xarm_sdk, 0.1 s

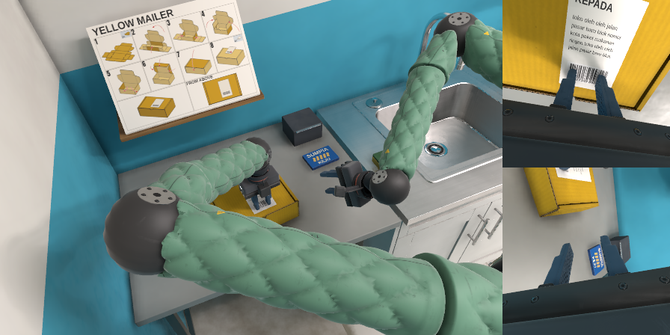R 583 164 173, 82 17 -55, 57 -7 82, 40. L 695 322 89, 0 0 -100, -12 -99 0, 28. Base. Camera 70 628 956, 64 -29 -71, -52 -84 -12
right.set_servo_cartesian([583.2, 164.0, 173.1, 123.9, -8.7, 95.7])
right.set_gripper_position(313)
left.set_servo_cartesian([694.7, 322.2, 89.2, -179.9, 0.0, -6.7])
left.set_gripper_position(219)
base.move(0.0, 0.0, 0.0)

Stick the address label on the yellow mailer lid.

right.set_servo_cartesian([584.5, 164.9, 172.5, 123.8, -8.6, 95.7])
left.set_servo_cartesian([696.4, 325.6, 119.7, -180.0, 0.1, -6.8])
left.set_gripper_position(281)
base.move(0.1, 0.0, 0.0)
